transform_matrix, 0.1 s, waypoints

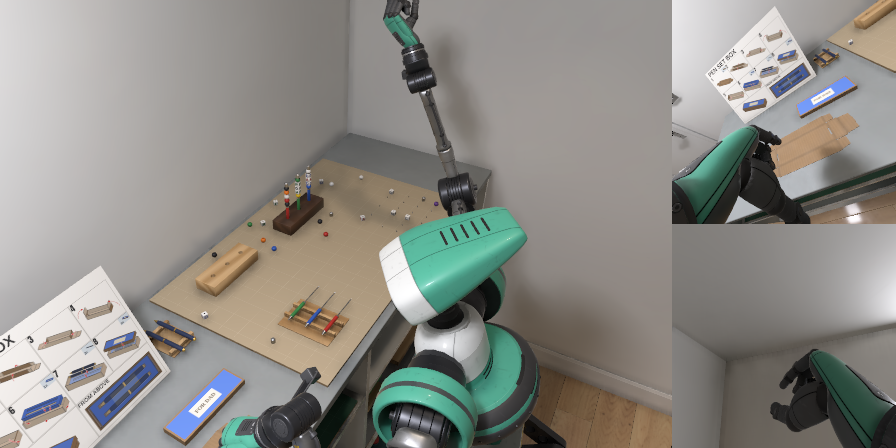R 388 -587 708, -11 -60 79, 88 31 36, 11, tips 15 28 125, 15 65 125, 6 44 74, -10 40 66, -21 39 60. L 364 396 137, 0 0 -100, -100 0 0, 72, tips 15 12 123, 16 -105 124, 6 -44 74, -10 -40 66, -21 -39 60. Base. Camera 10 905 1092, 29 -76 -58, -93 -36 1
right matrix: 0.464 0.879 -0.108 0.388 -0.734 0.314 -0.602 -0.587 -0.496 0.358 0.791 0.708; gripper: 0.011; thumb: 0.015 0.028 0.125; index: 0.015 0.065 0.125; middle: 0.006 0.044 0.074; ring: -0.010 0.040 0.066; little: -0.021 0.039 0.060
left matrix: 0.000 -1.000 0.002 0.364 -1.000 0.000 0.000 0.396 0.000 -0.002 -1.000 0.137; gripper: 0.072; thumb: 0.015 0.012 0.123; index: 0.016 -0.105 0.124; middle: 0.006 -0.044 0.074; ring: -0.010 -0.040 0.066; little: -0.021 -0.039 0.060
base: 0.000 0.000 0.000

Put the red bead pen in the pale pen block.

right matrix: 0.499 0.866 -0.030 0.395 -0.621 0.332 -0.710 -0.612 -0.605 0.373 0.704 0.689; index: 0.016 0.065 0.126; ring: -0.010 0.040 0.067
left matrix: -0.001 -1.000 0.001 0.364 -1.000 0.001 0.000 0.397 0.000 -0.001 -1.000 0.137; gripper: 0.071; index: 0.016 -0.106 0.124; ring: -0.010 -0.041 0.066; little: -0.021 -0.039 0.059
